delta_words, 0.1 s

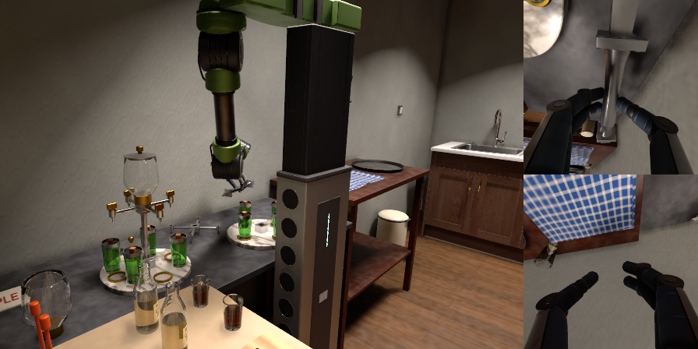R 364 113 1909, -33 87 38, -76 0 -65, 34, tips 0 -26 146, 12 25 147, -12 25 146. L -104 464 1651, 19 94 29, -83 0 56, 16, tips 0 16 144, 12 -16 147, -12 -18 147. Base. Camera 608, 0 23 97, 100 -2 0

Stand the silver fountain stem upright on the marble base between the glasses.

R right 0 tipaway 0 open 1t500499499i500500500m500501500 L right 11 up 45 near 31 tipnear 3 ccw 14 tipright 14 close 15t500470483i500525488m500527487 B500500500
